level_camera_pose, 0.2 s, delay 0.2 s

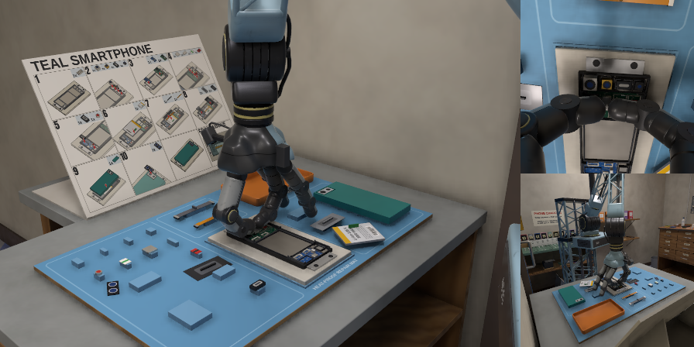R -11 416 816, -1 100 -1, 66 1 75, 2, tips 0 -14 158, 30 111 167, 0 11 160, -30 111 167. Camera 1308, 0 37 93, 100 0 0
R497604454499600499566501575002t500500500i500500500m500500500r500500500

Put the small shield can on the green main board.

R497604454499600500566501575001t500502499m500498498
